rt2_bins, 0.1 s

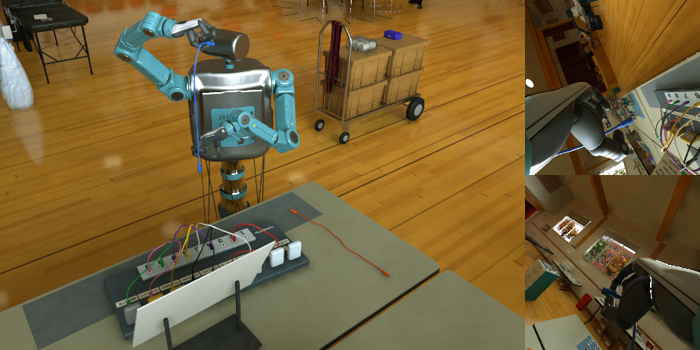R 474 -99 794, 37 65 -67, 34 58 74, 2, tips 18 33 107, 20 56 107, 6 45 62. L 503 -152 377, 85 -31 -43, 34 94 0, 29, tips 16 -16 107, 16 -78 108, 6 -43 75. Base. Camera 2022 -190 1244, -84 14 -53, 17 99 0

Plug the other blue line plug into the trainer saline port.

0 128 128 128 128 128 128 255 128 128 128 128 128 128 128 128 128 136 124 123 128 128 128 179 128 128 128 128 128 128 128 128 128 128 128 128
